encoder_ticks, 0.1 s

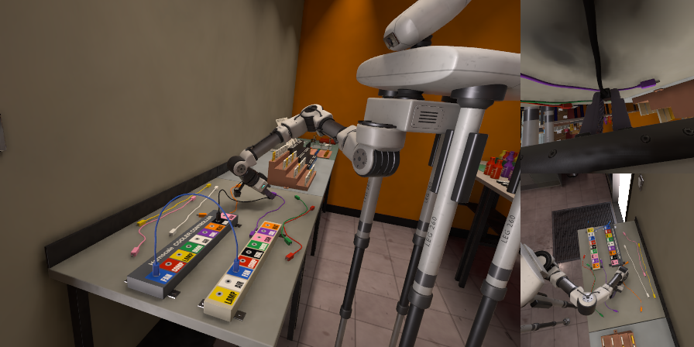R joints 83 106 -121 106 94 -106 -6, 454 -364 37, -71 -29 -65, 38 -93 0, 12. Torso joints 664. Base. Camera 741 717 449, -20 -94 -27, -98 19 8
2998,3257,669,3253,3112,846,1979,12,664,0,0,2048

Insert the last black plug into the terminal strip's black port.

3010,3302,716,3335,3140,867,2096,9,663,0,0,2048
